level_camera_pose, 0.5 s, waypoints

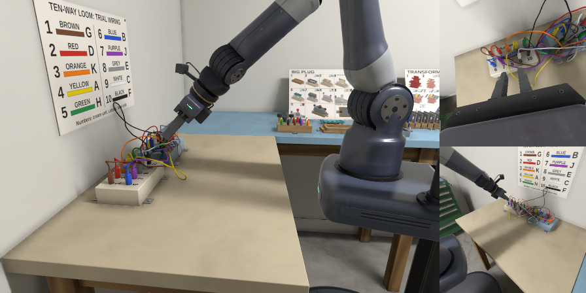R -128 187 677, -66 74 13, 17 -2 99, 24. Base. Camera 349, 0 32 95, 100 1 0
R468547419434574513517498599024 B500500500

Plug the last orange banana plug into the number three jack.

R499545416432572513517499598024
